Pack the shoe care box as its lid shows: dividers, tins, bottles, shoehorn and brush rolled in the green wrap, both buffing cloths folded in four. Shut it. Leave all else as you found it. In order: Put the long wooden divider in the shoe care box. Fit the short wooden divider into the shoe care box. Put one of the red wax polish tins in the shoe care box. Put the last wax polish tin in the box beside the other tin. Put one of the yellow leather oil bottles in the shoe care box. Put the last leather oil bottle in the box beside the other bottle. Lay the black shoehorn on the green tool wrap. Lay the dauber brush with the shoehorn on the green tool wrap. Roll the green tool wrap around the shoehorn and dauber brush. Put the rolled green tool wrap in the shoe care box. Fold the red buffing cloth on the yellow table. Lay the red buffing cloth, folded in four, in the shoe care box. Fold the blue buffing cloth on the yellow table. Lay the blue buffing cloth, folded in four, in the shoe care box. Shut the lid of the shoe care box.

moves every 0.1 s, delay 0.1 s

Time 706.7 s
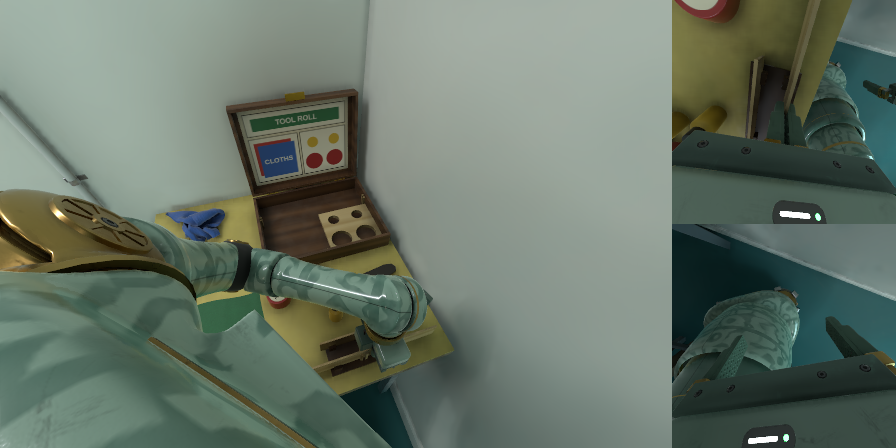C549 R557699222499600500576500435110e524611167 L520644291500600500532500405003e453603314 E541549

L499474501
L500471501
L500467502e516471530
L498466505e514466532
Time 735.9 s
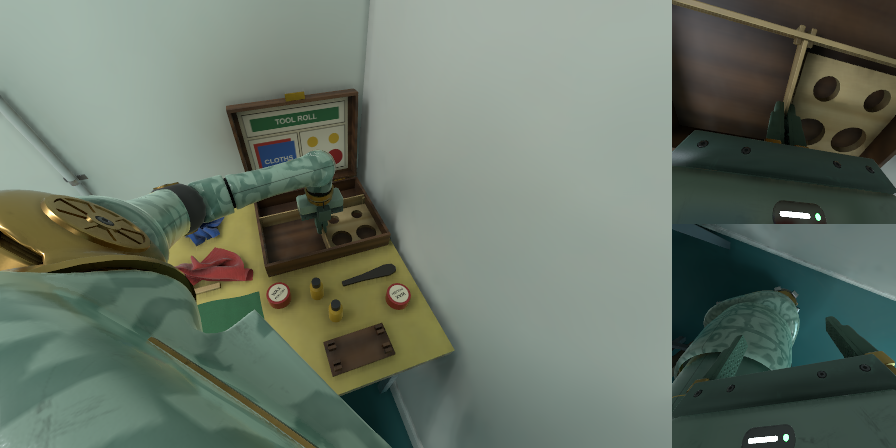C549 R557699222499600500576500435110e524611167 L489646370500600500595500533003e430583328 E541549

L500502500
hold
L500500500500500500500
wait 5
L500500500500500500522
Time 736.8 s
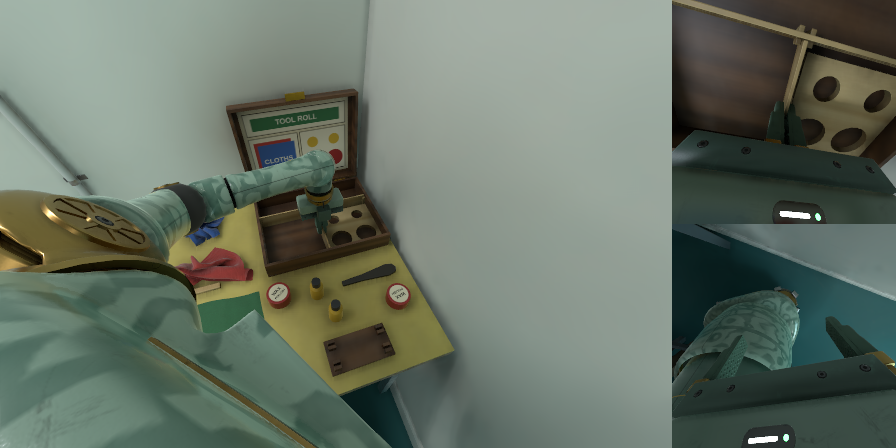C549 R557699222499600500576500435110e524611167 L489646370501600499595500533003e430583328 E541549

hold
hold
hold
hold
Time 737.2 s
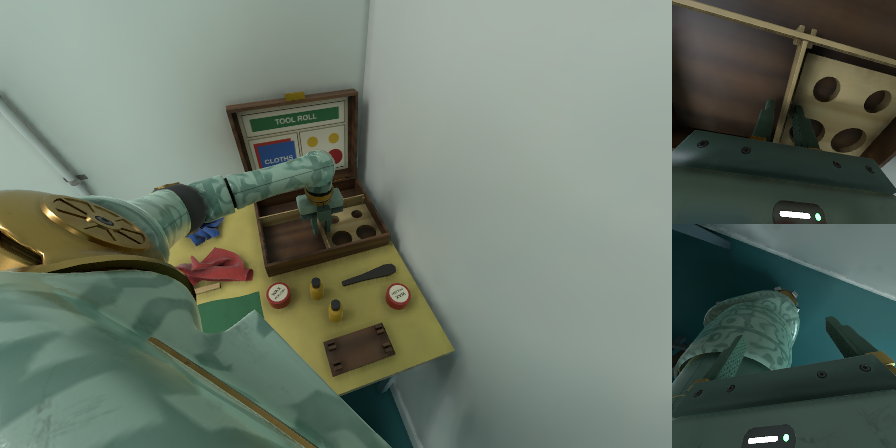C549 R557699222499600500576500435110e524611167 L489646370501600499595500533025e430583328 E541549

hold
L500489500
L500477499500500501505
L499469498
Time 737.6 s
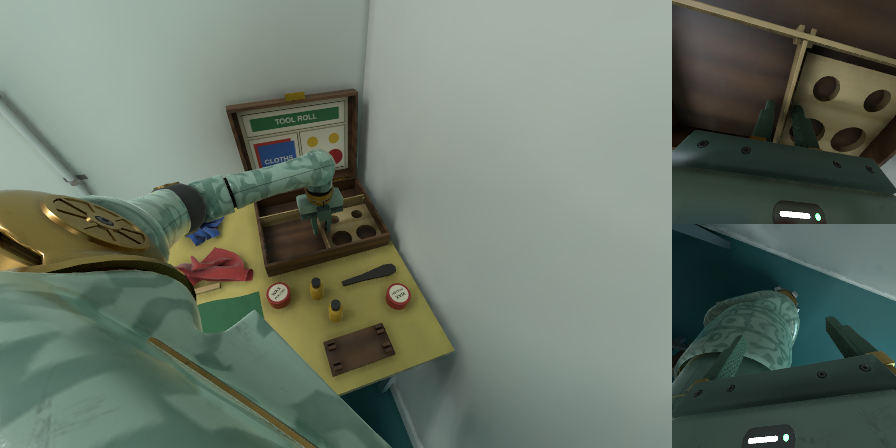C549 R557699222499600500576500435110e524611167 L489645370501600499595499533025e430583328 E541549

L498468495500501500505
L495476490500506500500
L492485484500512500505
L490493480499516500500
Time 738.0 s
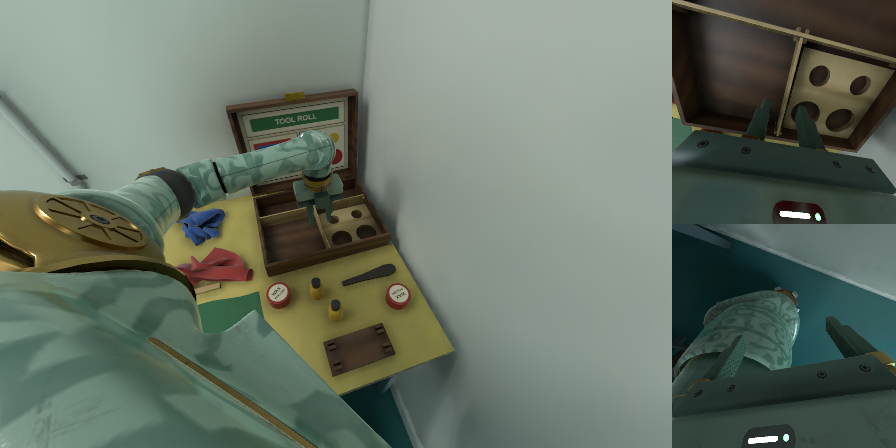C549 R557699222499600500576500435110e524611167 L488633368500600500596500529035e426577331 E541549

L489497478499516500505
L489498476499516500500
L489498476499516500505
L489498477499516500500
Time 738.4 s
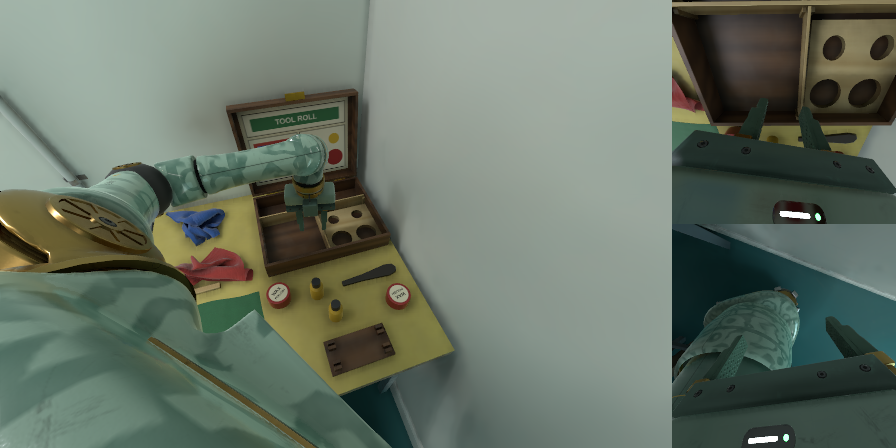C549 R557699222499600500576500435110e524611167 L484631359500600500600500506045e418573329 E541549

L489498477500516500505
L489498477500516500500
L489499477499516500505e486492494
L489498477499516500500
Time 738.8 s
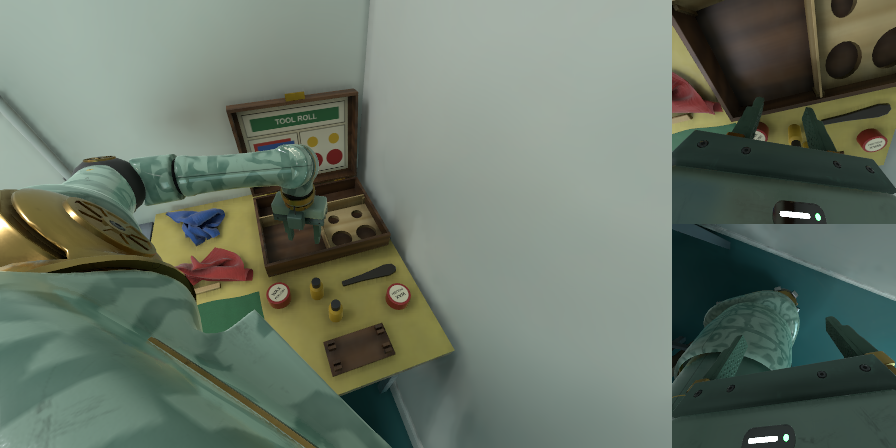C549 R557699222499600500576500435110e524611167 L479630349500600501598500482055e411568326 E541549

L489498477499516500505
L489498477500516501500
L489499476500516501506
L489498477499516500500
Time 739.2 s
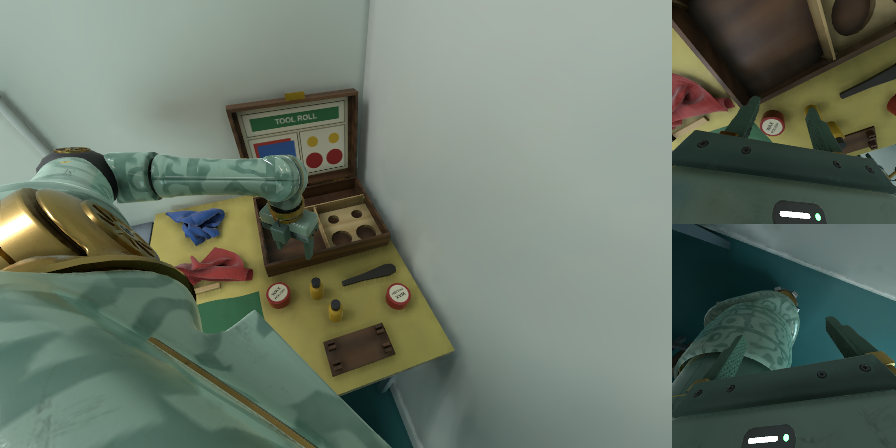C549 R557699222499600500576500435110e524611167 L475629339500600500591501459065e405563324 E541549

L488498477499516500504
L488500477499515500500
L488503476499514500500
L488513477500509500500
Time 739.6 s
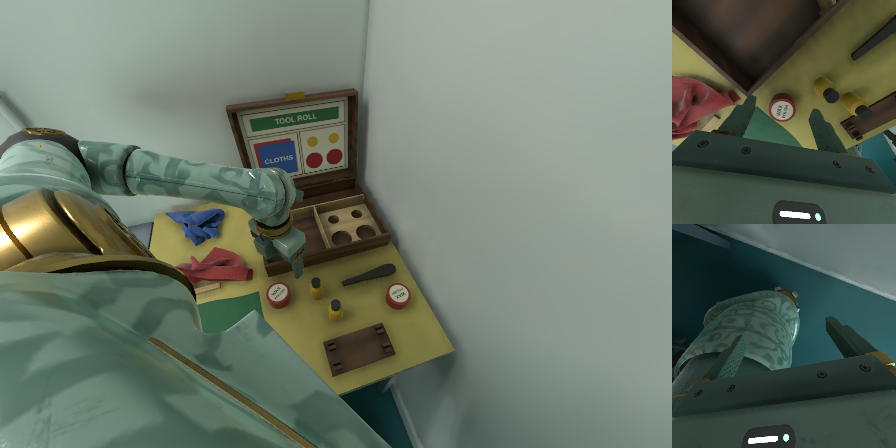C549 R557699222499600500576500435110e524611167 L470629329499600500579501439075e401555323 E541549

L489523479
L493524487
L497519495
L499511499
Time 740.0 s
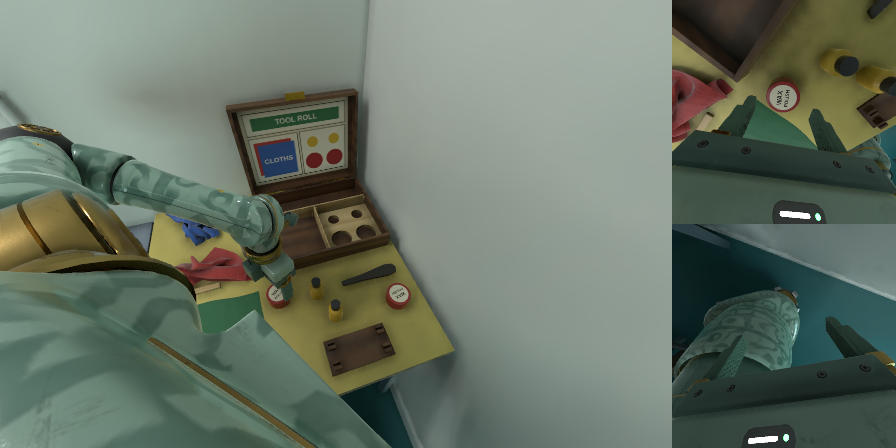C549 R557699222499600500576500435110e524611167 L466637321499600500574501433075e399555322 E541549

hold
hold
hold
L500507500500500500497
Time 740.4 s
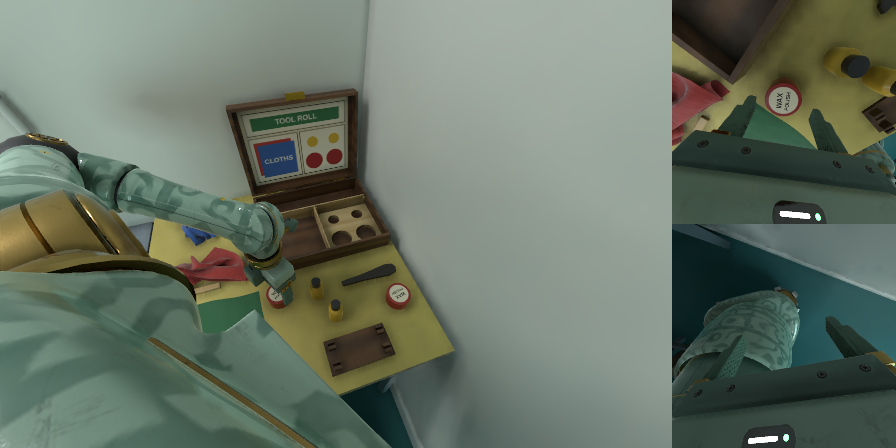C549 R557699222499600500576500435110e524611167 L466640321499600500574501433075e399557321 E541549

L500516500500500500493
L500519501
L500517500499500499500
L500511500
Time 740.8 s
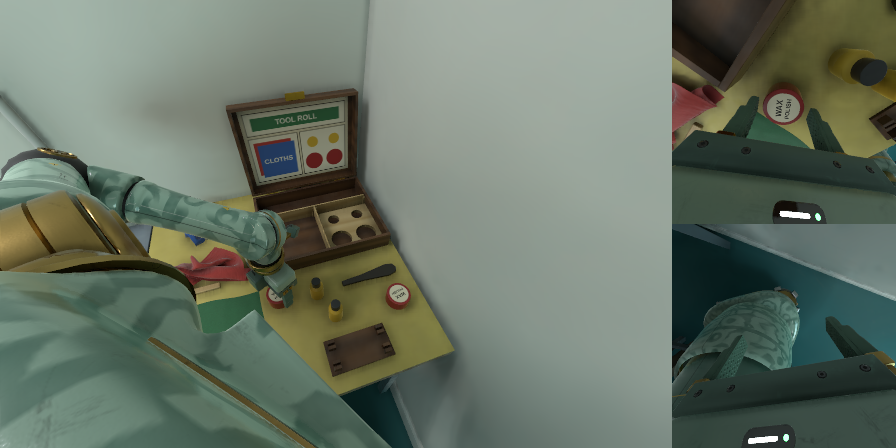C549 R557699222499600500576500435110e524611167 L466646321500600500574500433068e400561320 E541549

hold
hold
hold
L501499500501500500494
hold
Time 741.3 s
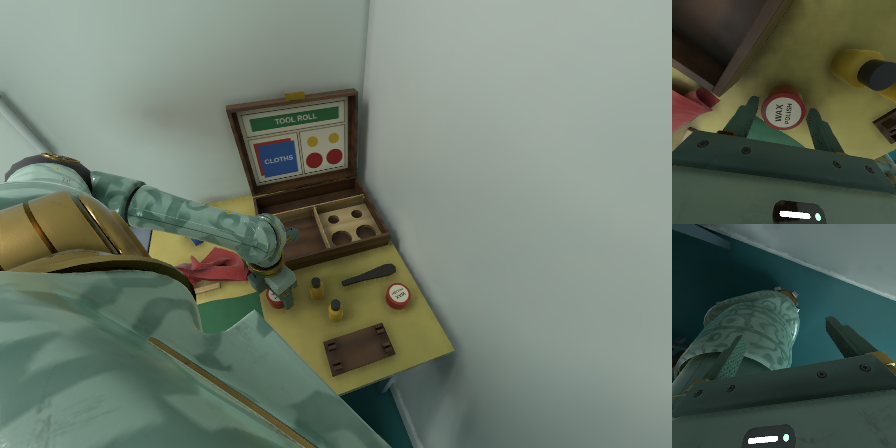C549 R557699222499600500576500435110e524611167 L466648321500600499574499433068e400563319 E541549

L500500500500501500494
hold
L500500500500500500494
hold
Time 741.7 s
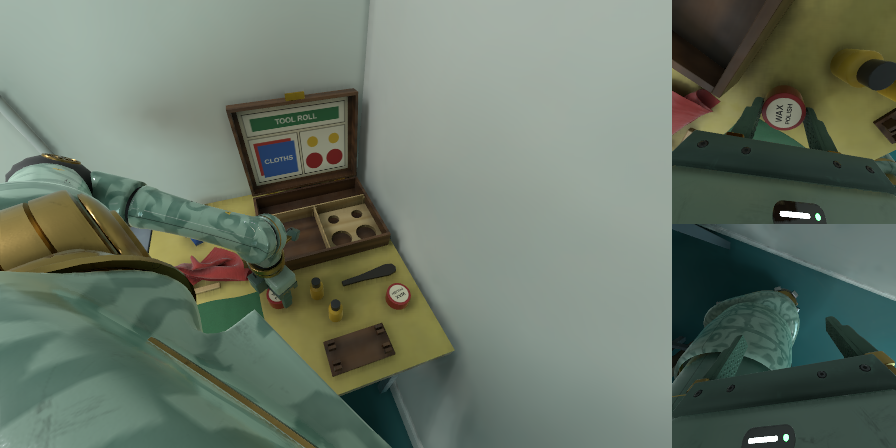C549 R557699222499600500576500435110e524611167 L466648321500600500574500432054e400563319 E541549

L500499499500500500494
hold
L500499500500500500494
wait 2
L500492500
L500483500
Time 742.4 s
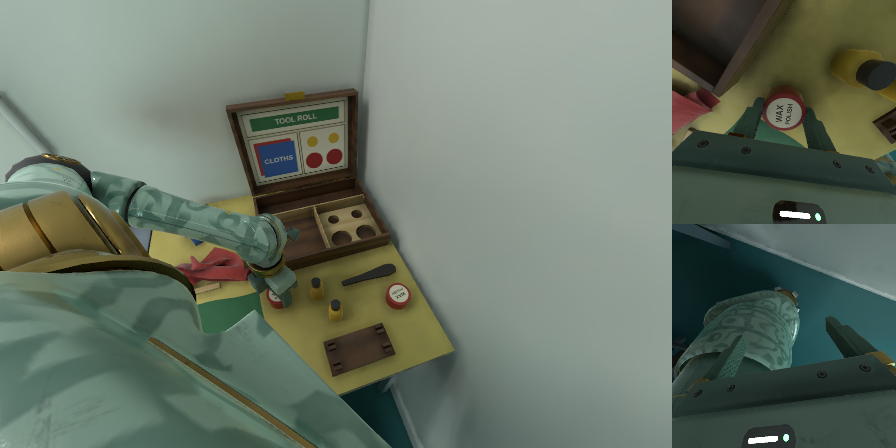C549 R557699222499600500576500435110e524611167 L466648321500600500574500433054e400563319 E541549

L500475500
L500471500
L501470501
L504472504
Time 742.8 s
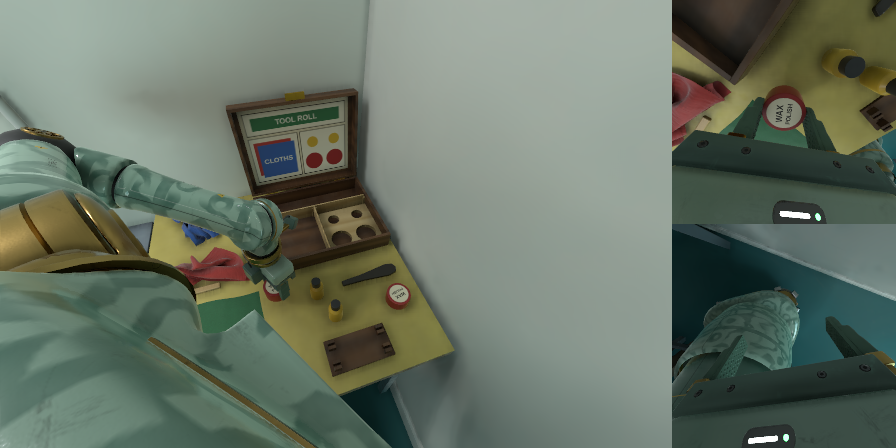C549 R557699222500600500576500435110e524611167 L466637322500600500574500432054e399555321 E541549

L510479510
L517486518
L522494526
L526499531
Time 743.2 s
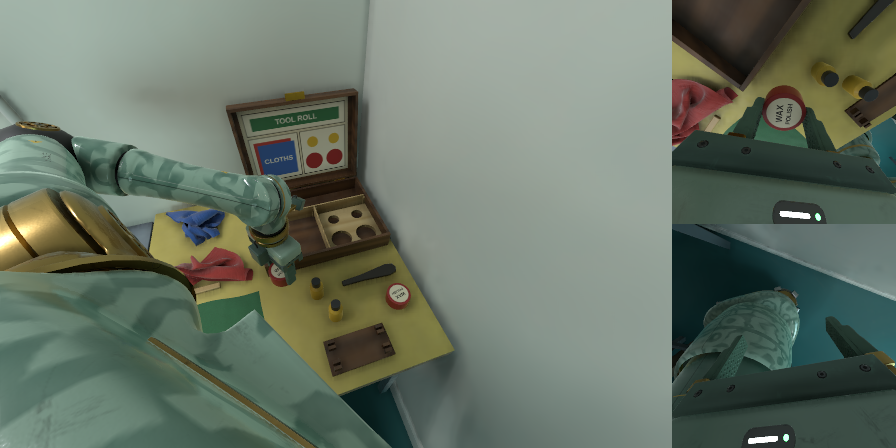C549 R557699222500600500576500435110e524611167 L471629327500600500574500432054e400554323 E541549

L528500532
L529500531
L529500531
L529500532e534525508
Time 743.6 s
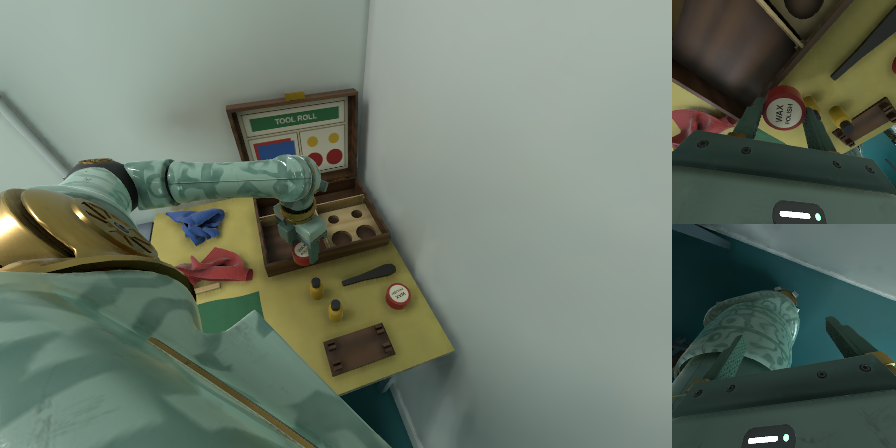C549 R557699222500600500576500435110e524611167 L483629341500600499574499433054e410569325 E541549

L528500533501499500500e535521508
L528500532e536516508
L528500532e536512508
L527502531
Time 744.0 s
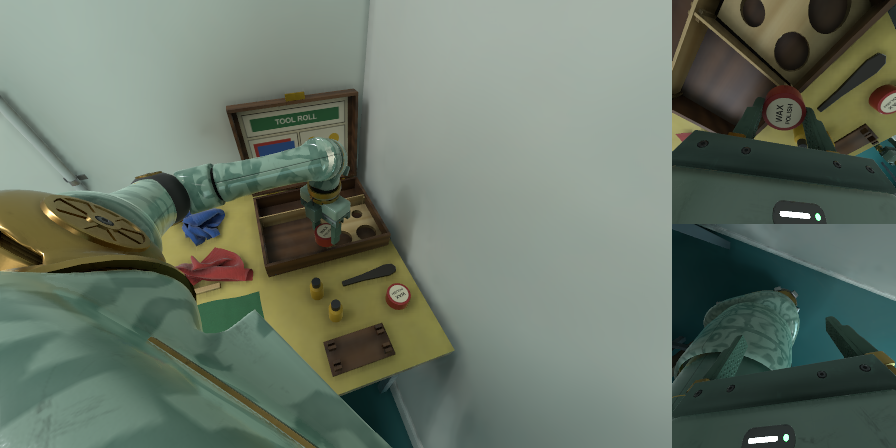C549 R557699222500600500576500435110e524611167 L495629355500600499574499433054e425578329 E541549

L522506526
L516511519
L509517511502500500500
L503522504
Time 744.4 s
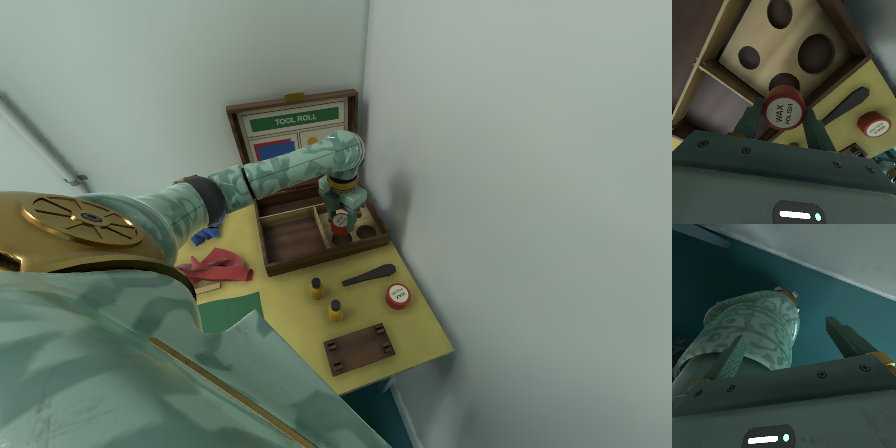C549 R557699222500600500576500435110e524611167 L503632365500600499574499433054e438582332 E541549

L500520501
L499515500
L499507500
hold
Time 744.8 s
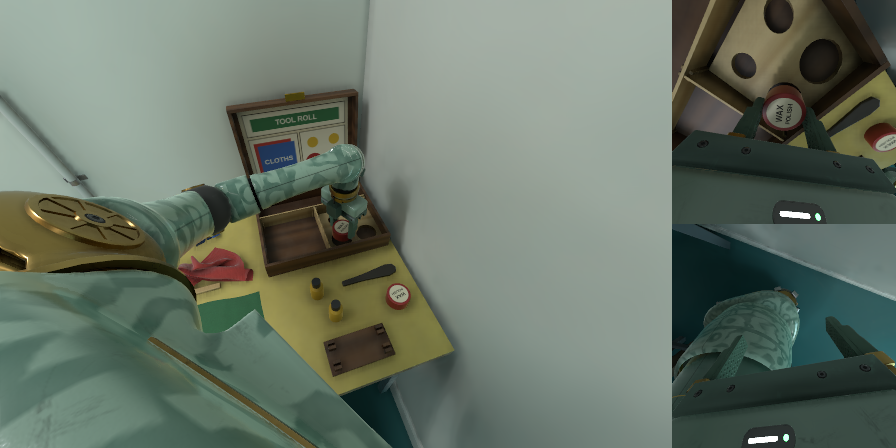C549 R557699222499600500576500435110e524611167 L504640365500600500574500433054e440586330 E541549

hold
hold
L499502499
L499503499
L500503499
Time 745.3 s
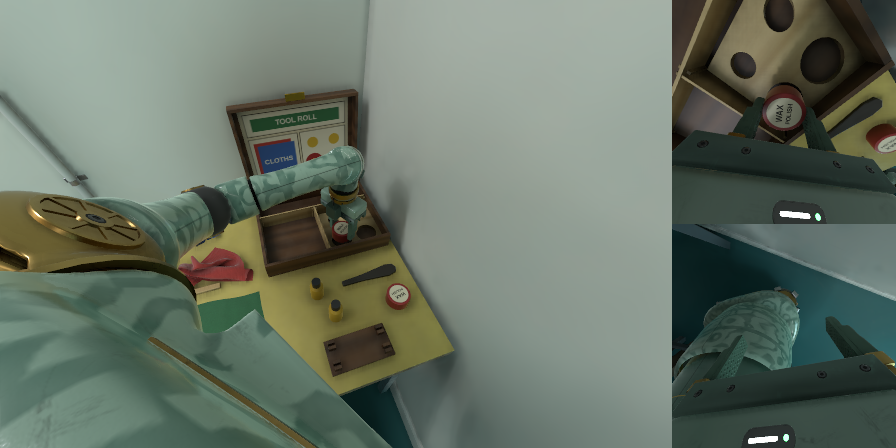C549 R557699222499600500576500435110e524611167 L503640365500600500574500433054e440586329 E541549

L500503499
L499503498
L499503498
L500503499
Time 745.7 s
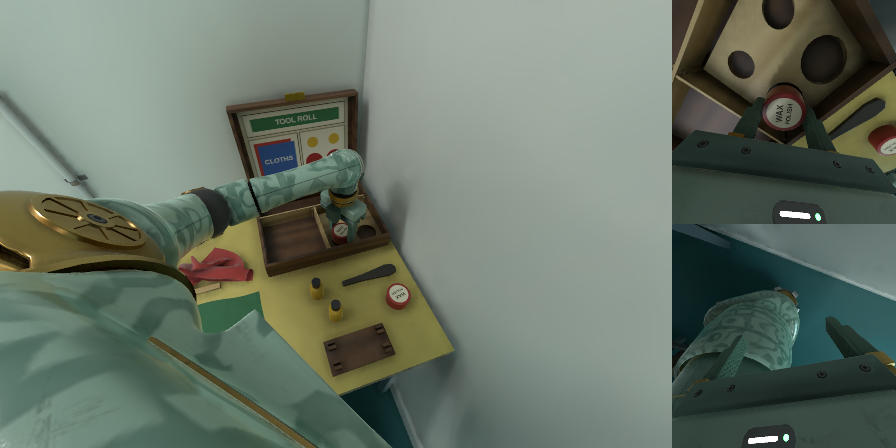C549 R557699222499600500576500435110e524611167 L503642365500600500574500433054e440587329 E541549

hold
L500502500
L499502500
L500502499
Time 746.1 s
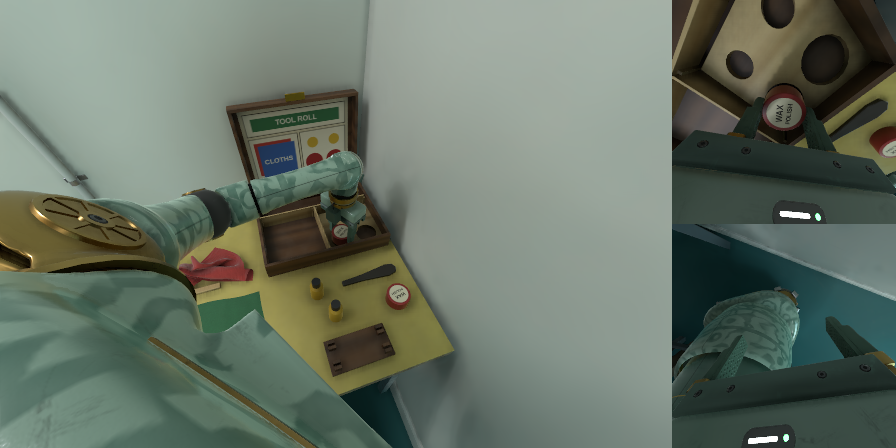C549 R557699222499600500576500435110e524611167 L503643365500600500574500433054e440587329 E541549

L500501499
L500502499
L500502500
L500502500
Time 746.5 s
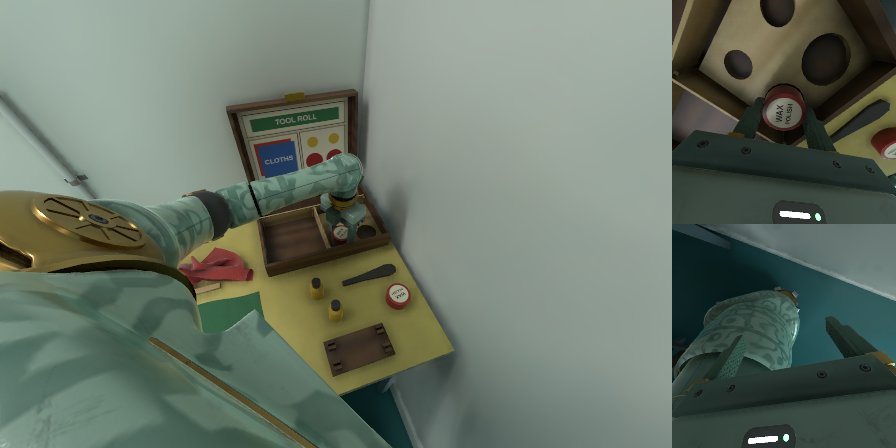C549 R557699222499600500576500435110e524611167 L503644365500600500574500433054e440587328 E541549

L500501500
L499501500
L499502500
L500502500
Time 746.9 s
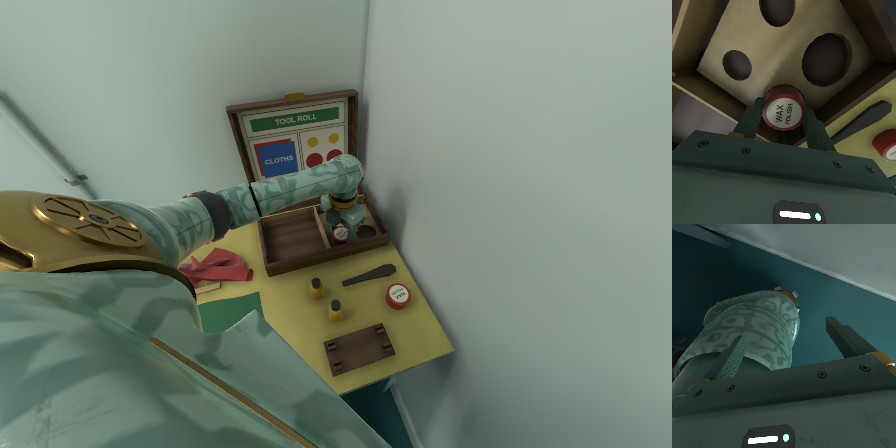C549 R557699222499600500576500435110e524611167 L503645365500600500574500433054e440588328 E541549

L500502500
L500501500
L500501500
L500502499
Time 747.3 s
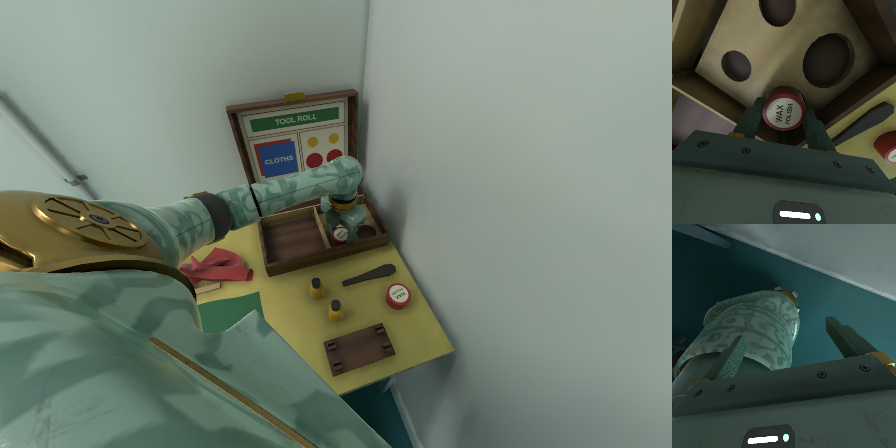C549 R557699222499600500576500435110e524611167 L503646365500600500574500433054e441588328 E541549

L500502499
L500502500
L500503500
L500499500
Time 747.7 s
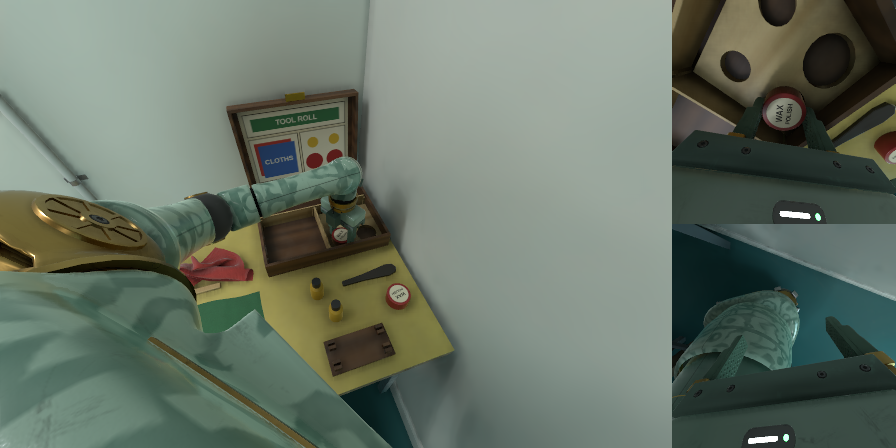C549 R557699222499600500576500435110e525611167 L503647365500600500574500433054e441588328 E541549

hold
hold
hold
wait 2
L500500499500500500510
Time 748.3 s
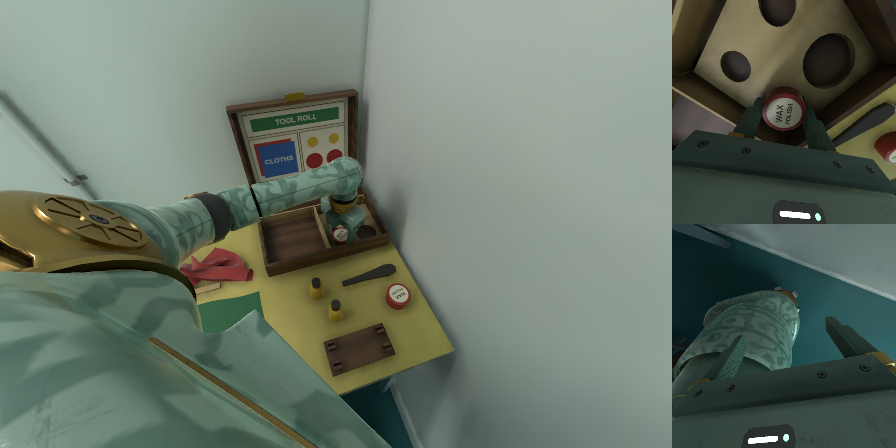C549 R557699222499600500576500435110e524611167 L503646365500600500574500433054e441588328 E541549

L500500499500500500507
hold
hold
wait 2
L500491500
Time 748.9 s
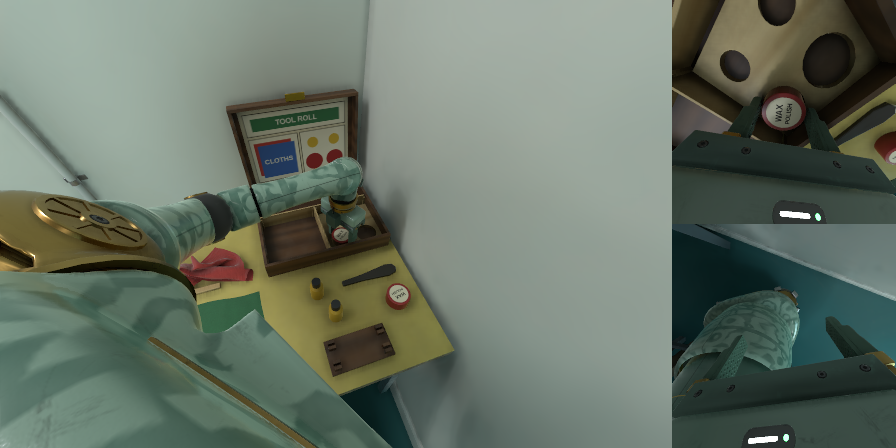C549 R557699222499600500576500435110e524611167 L503647365500600500574500433061e441588328 E541549

L500483500
L500475500
L501472498
L506475492
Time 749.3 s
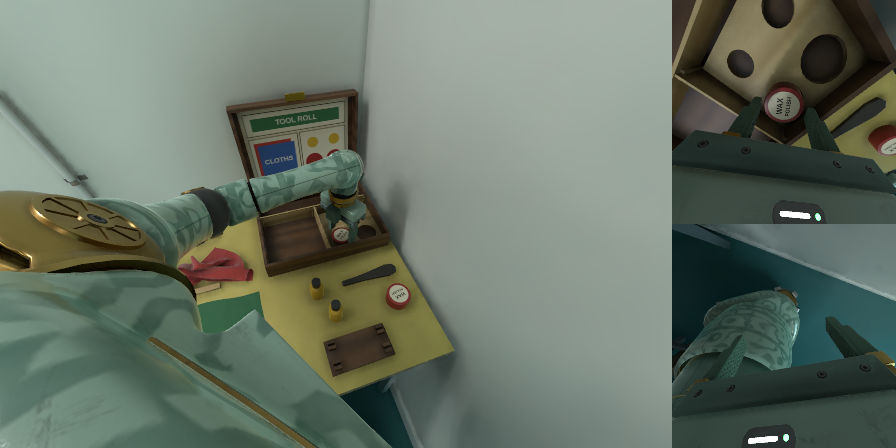C549 R557699222499600500576500435110e524611167 L503640365500600500574500433061e440586329 E541549

L512483483499501500503
L519491475
L524496469
L526498466500501500500
